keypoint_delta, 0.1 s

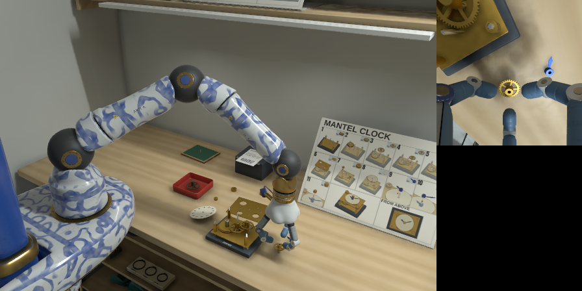R 173 727 839, 0 100 -1, 100 0 -3, 35, tips 0 -26 133, 22 13 132, -22 13 133. Base. Camera 766, 0 45 89, 100 0 0

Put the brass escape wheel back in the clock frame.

R500516500505500500496500500t500500500i500500500m500500500 B500500500
